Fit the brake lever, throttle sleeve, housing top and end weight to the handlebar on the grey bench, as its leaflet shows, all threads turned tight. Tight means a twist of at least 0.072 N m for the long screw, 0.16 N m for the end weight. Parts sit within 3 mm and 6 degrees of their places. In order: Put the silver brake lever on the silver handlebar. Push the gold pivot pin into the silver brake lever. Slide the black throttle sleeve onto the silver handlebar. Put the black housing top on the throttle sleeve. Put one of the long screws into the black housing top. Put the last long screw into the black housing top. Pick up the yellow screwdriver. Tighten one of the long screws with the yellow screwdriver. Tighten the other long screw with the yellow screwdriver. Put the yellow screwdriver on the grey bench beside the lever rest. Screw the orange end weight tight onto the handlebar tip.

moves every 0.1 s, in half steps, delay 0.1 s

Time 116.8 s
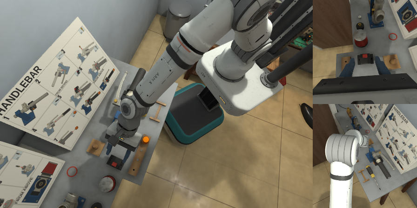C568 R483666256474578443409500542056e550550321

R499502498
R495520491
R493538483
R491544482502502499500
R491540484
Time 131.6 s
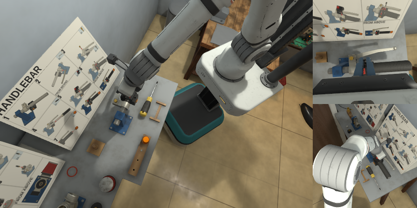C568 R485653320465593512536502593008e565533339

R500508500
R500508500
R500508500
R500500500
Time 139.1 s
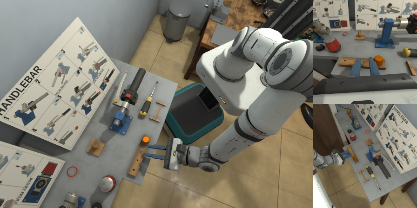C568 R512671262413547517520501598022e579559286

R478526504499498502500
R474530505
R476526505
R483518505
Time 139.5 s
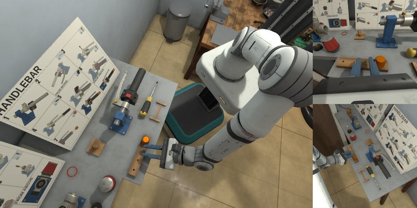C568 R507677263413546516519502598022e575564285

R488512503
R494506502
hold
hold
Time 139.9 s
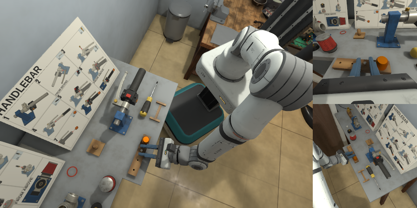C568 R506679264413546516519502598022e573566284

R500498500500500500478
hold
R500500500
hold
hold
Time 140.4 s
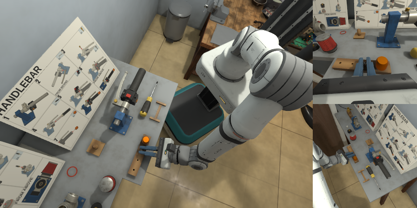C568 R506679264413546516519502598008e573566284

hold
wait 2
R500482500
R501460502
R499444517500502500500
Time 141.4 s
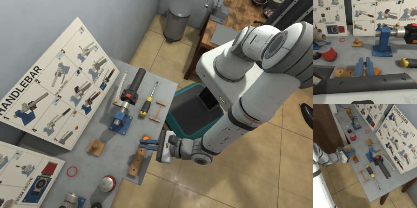C568 R504661275413546519523502597008e575550297

R487442585500510500500
R485446587500510500500
R486450589500508500500
R486454591501508502500
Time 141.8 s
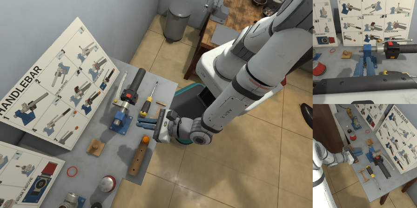C568 R501651291415546525529502596008e576539311

R486458591501510502500
R485474587502510499500
R487490580502508499500
R491512550
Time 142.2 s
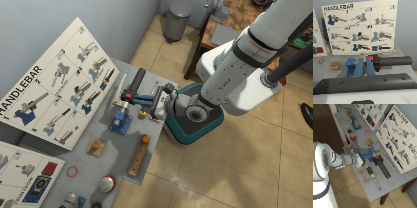C568 R498644310416545530534501594008e576534323

R497528519500502500500
R501524502500502500500
hold
hold
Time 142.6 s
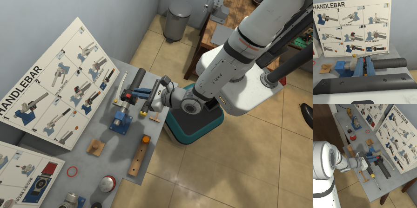C568 R497648315417545532536501593008e573536321

hold
hold
R500502500502500499500
R499506498504500501500
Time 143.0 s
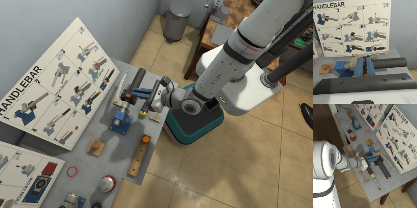C568 R497648315417545532536501593008e572536321

R499510498
R499512498
R502510499
R502510499
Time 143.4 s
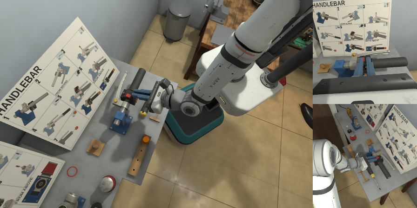C568 R497650314416544532536500593008e571538319

R500510500
R498508501
R500508500
R500508500
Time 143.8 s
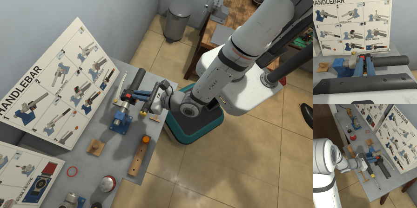C568 R497652314416544532536500593008e569539317

R500508500
R500508500
R500508500
R500506500
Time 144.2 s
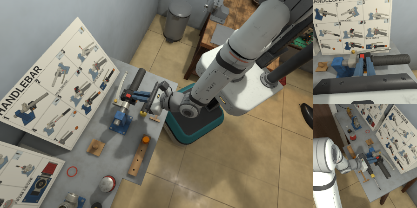C568 R497654314417544532536500593008e568540316

R500504500
R500504500
R500504500
R500504500
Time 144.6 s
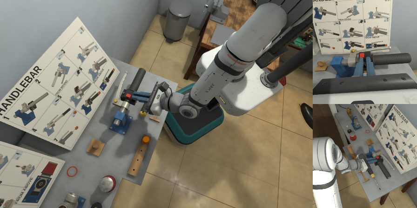C568 R497655314416544532536500593008e568541316

hold
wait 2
R500500500500500500510
R500498500500500500508
hold
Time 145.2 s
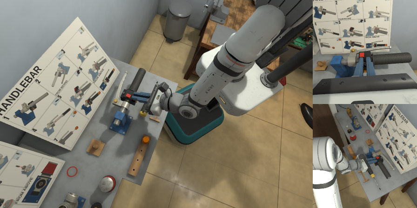C568 R497656314416544532536500593008e567541315

hold
hold
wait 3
R510482497500502500528
R517466493499506498500
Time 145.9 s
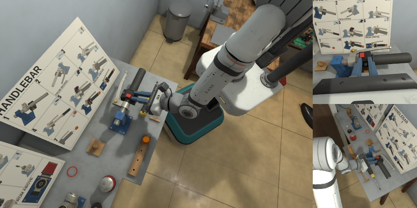C568 R498654314417544533537500593017e569540316

R521468492497522497500
R518484491496540493500
R515502487493552491500
R517516485491560490500
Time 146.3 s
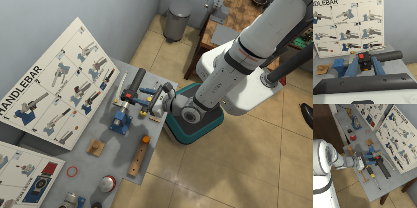C568 R501650312426548547554500584044e572539314

R517524485491562490500
R515530485489562491500
R515532487488564493500
R515532485488564495500
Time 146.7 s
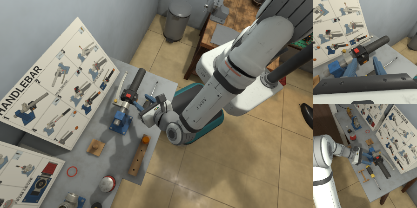C568 R505656309462558572589501546044e565548308

R514536484489562497500
R513538486487562497500
R514540490485560500500
R512540492488556501500
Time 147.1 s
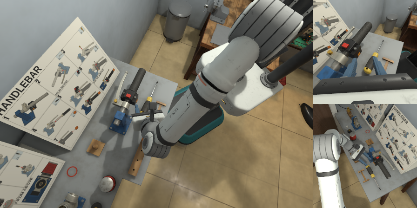C568 R507663306494565576600502507044e555557305

R510536497492546502500
R507528502494532502500
R505514505496516501500
hold
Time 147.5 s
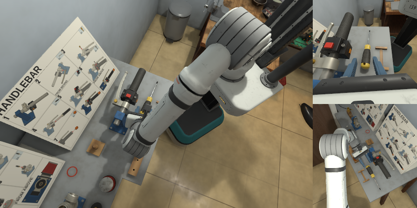C568 R509670306515570570597502477044e549562306

hold
hold
R503520512
R504540522
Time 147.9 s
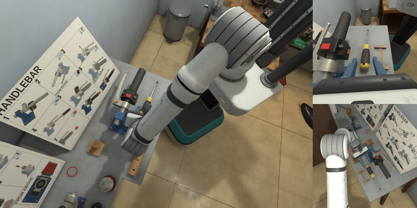C568 R510672307515570570597502477044e549563306

R505546524
R504540522498498499500
R505534519
R504528515
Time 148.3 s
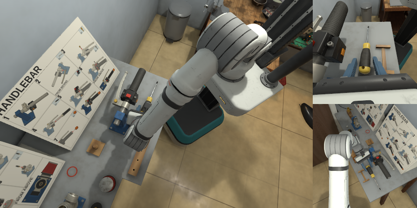C568 R510681311515570570597502477044e546566306

R503522512
R502516508
R502508506
hold
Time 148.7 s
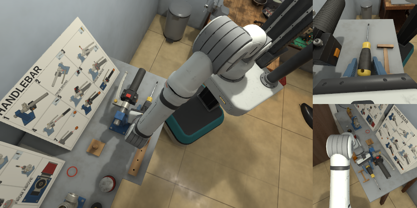C568 R511684313515570570597501477044e545568306

R501500502500500500460
R499500502501500502460
R501500502501500502460
R500502500500500500463
R500502500
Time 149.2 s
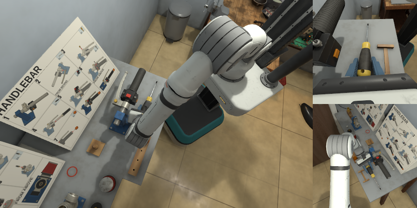C568 R511684313515570570597502477033e545568306

hold
hold
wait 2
R500480500
R499460498498498499500
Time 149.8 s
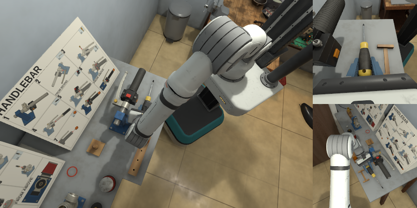C568 R511683313515570570597502477032e545567306

R504450493492492494500
R512452482486484487500
R520450461478472479500
R529446442472462475500
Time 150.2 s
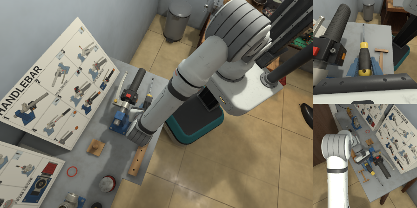C568 R513672309513576564599491490032e552557309

R533444433468454474500
R533446433466452476500
R530446436465452479500
R528444436465450481500
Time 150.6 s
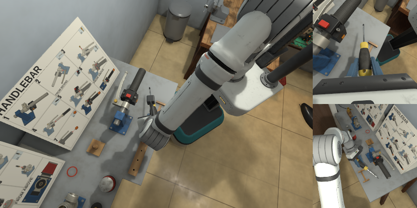C568 R520661294507588547593477529032e564545313

R522442440466448483500
R518440445467448486500
R510438456466448489500
R500436465464448491500
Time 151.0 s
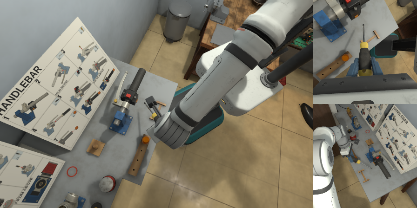C568 R524648283502597526571480568032e574535320

R484440480465448495500
R471448494468450499500
R464466506475460501500
R465484514484472500500
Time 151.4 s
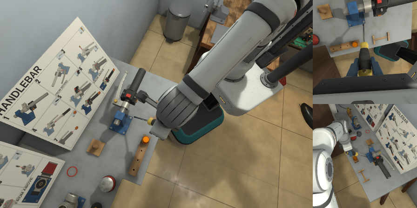C568 R519637280498600504542498591032e579529330

R479496512492486500500
R493500504
hold
hold
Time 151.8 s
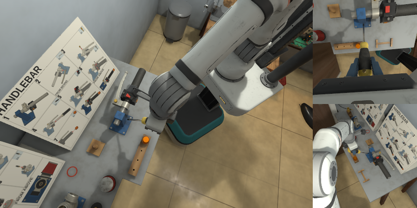C568 R516636282498600500537501593032e578529332

R492500502
R487500506498498501500
R487500506
R489498505
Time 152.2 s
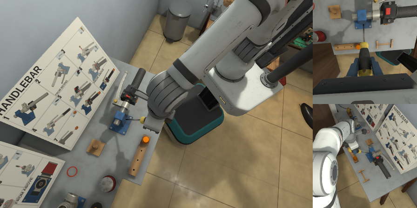C568 R514637283498600499536502593032e577529332

R479486508
R466474514
R457470518
R453474517
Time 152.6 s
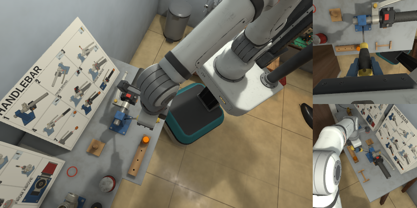C568 R507632286500600499536501593032e575530333

R453478517
R457480516
R457484518
R457488518
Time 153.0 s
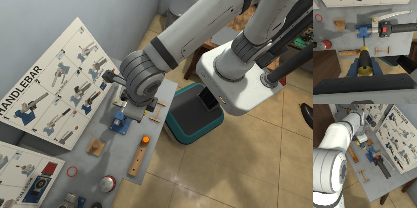C568 R499628289499600499536502593032e572531334

R461490515
R463492515
R466496514
R472498512
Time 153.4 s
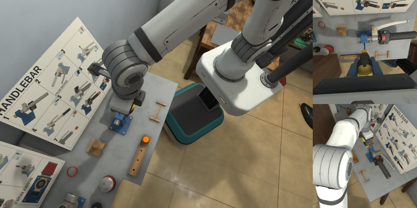C568 R492627292500600498536501593032e567533334

hold
R491498505
hold
R496500501
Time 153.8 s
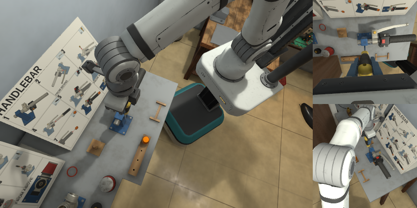C568 R490627293500600498536502593031e566534335

R502500499
R520498496502494506500
R539492499501484504500
R551476525500464500500
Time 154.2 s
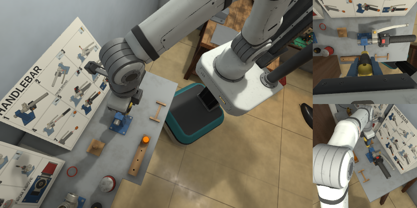C568 R494626292497600499531502595031e570532335

R545464558501446496500
R534458578501440496500
R524460578501446496500
R519468561501462498500
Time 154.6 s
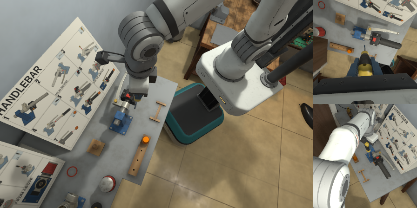C568 R502617308500600499487500599031e580526344

R514476542501476498500
R508488521
R502496508
R501498502500500500500
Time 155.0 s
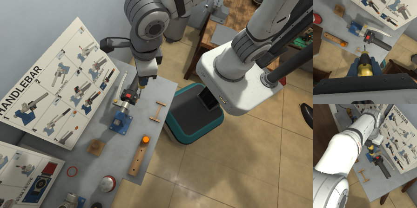C568 R504615312500600500480500598031e583524347

R500498500
hold
R496500501
R490500503499502498500
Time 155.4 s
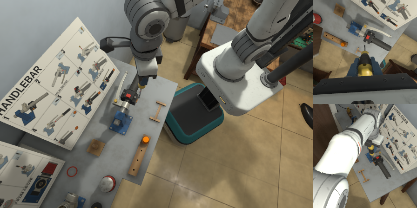C568 R503615313500600500480500598031e583524347

R489500505501504496500
R491502505
R490502503499502498500
R490500503499502498500
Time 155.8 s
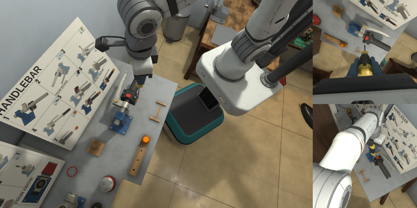C568 R501616313503600500482500598031e580525346

R489500505501502498500
R491502505501502498500
R491502505501502498500
R489500505499504498500
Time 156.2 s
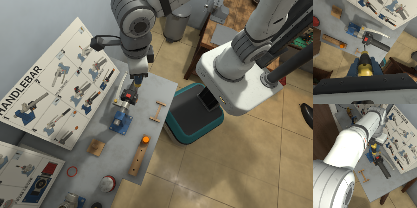C568 R499616314505600501484500599031e578526346

R490500503499502498500
R496504501
R500506500
R500506500
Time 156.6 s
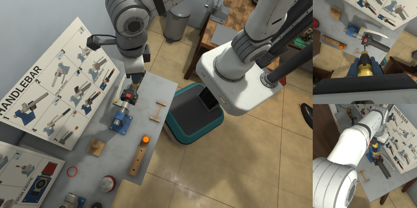C568 R498617315506600501485500599031e576527346

R500506500
R500506500
R502506499
R502506499
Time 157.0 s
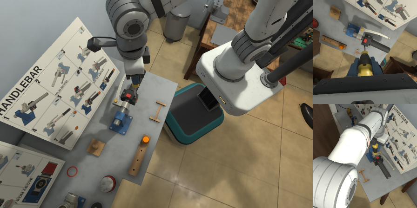C568 R498619315506600501485500599031e576527345

R500506500
R500498500
hold
hold
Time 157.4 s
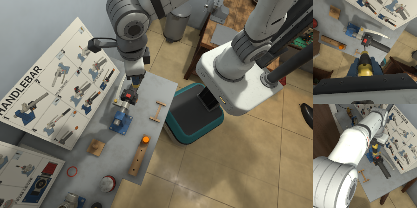C568 R498619315506600501485500599031e576527345

hold
R500500500
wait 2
R500502500499502498500
R498504501499508498500
R500504500500546500500
R500504500500590500500
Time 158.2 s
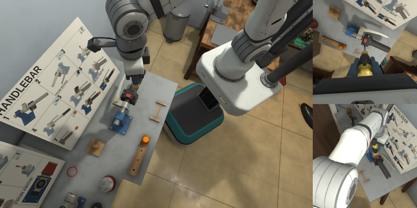C568 R498619315506600500491500600031e575527346

R500504500502614499500
R499506498502620499500
R499506498502622499500
R498506501501622502500
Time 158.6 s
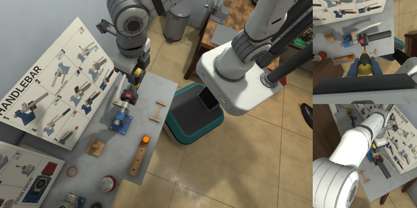C568 R498619315504600496567500574031e576527347

R498504501501620502500
R498504499502616501500
R498504499502576499500
R498504501500530500500
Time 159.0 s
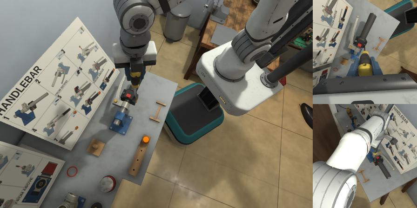C568 R498619315500600494600500496031e578526347

hold
hold
R500504500501546502500
R500504500502592501500
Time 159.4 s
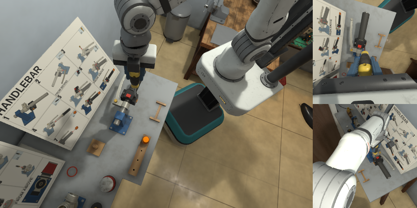C568 R498619315500600494599500490031e579526348

R500504500502610501500
R498504501502612501500
R499504502502612501500
R499504502502612501500
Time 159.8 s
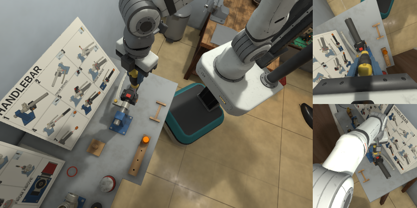C568 R498619315495600496562500421031e581525347

R499504502502612501500
R499504502502612499500
R501504502504612499500
R501504502504612501500
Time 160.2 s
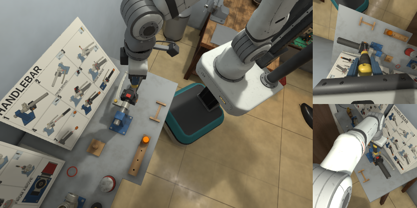C568 R498619315494600501484500401031e580525346

R501504502504612501500
R501504502502612499500
R501504502502612499500
R500504500504612499500
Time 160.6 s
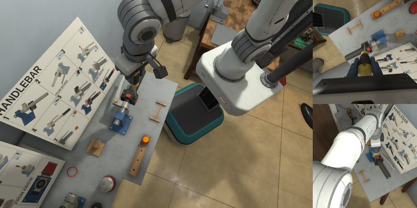C568 R498619315497600505417500445031e579526345

R500504500504612499500
R500504500502612499500
R502504501502612501500
R502504499502612501500
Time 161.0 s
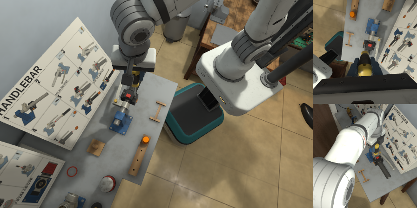C568 R498619315502600505406500534031e576527345

R500504500502612499500
R500504500502606499500
R500504500500568500500
hold
